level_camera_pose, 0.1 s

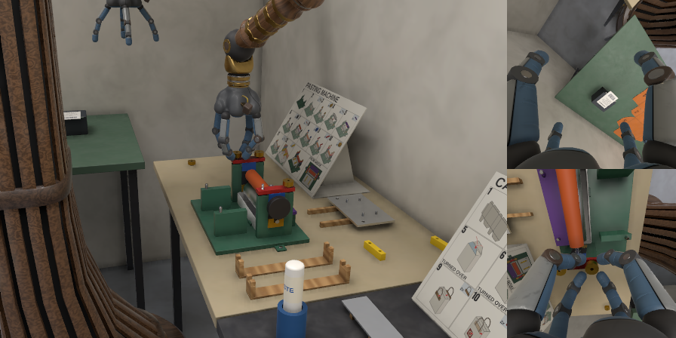R -34 446 1319, -1 100 -2, -85 0 52, 36, tips 0 -27 179, 27 0 179, 0 28 178, -28 0 178. L -468 222 1949, 0 100 0, 31 0 -95, 195, tips 0 110 179, 110 0 179, 0 -110 179, -110 0 179. Base. Camera 605, 1 35 94, 100 -2 0
R491611580499600498415500552036t500500500i500500500m500500500r500500500 L383556737500600500531500405195t500500500i500500500m500500500r500500500 B500500500

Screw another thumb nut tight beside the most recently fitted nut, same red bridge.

R491612580499600498401500510036i500500499m500499500r500499500
